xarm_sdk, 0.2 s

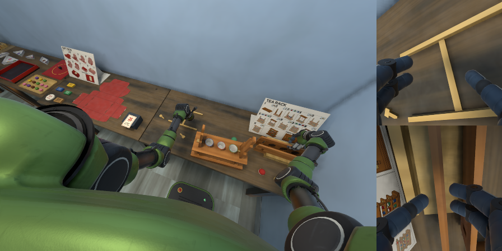R 645 -535 906, 0 0 -100, -100 3 0, 25, tips 0 -22 145, 12 20 146, -12 20 147. L 684 230 867, 62 26 -74, -30 -79 -54, 63, tips 0 41 145, 12 -40 147, -12 -40 147. Base. Camera 99 21 1720, 48 17 -86, 33 -94 0
right.set_servo_cartesian([644.7, -535.3, 906.2, 179.7, 0.1, -91.8])
right.set_gripper_position(167)
right.move_thumb(0.0, -21.6, 145.4)
right.move_index(11.5, 20.3, 146.1)
right.move_middle(-11.5, 20.2, 146.6)
left.set_servo_cartesian([683.8, 229.8, 866.7, -144.0, -24.0, -37.6])
left.set_gripper_position(426)
left.move_thumb(0.0, 40.7, 145.2)
left.move_index(11.5, -39.6, 146.6)
left.move_middle(-11.5, -39.8, 146.8)
base.move(0.0, 0.0, 0.0)

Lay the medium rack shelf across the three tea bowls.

right.set_servo_cartesian([644.7, -535.6, 872.5, 179.8, 0.1, -91.8])
right.move_thumb(0.0, -21.2, 145.5)
right.move_index(11.5, 20.2, 146.1)
right.move_middle(-11.5, 19.8, 146.3)
left.set_servo_cartesian([683.9, 229.7, 866.7, -144.0, -24.0, -37.6])
left.move_thumb(0.0, 40.8, 145.2)
left.move_index(11.5, -40.3, 146.7)
left.move_middle(-11.5, -40.1, 146.8)
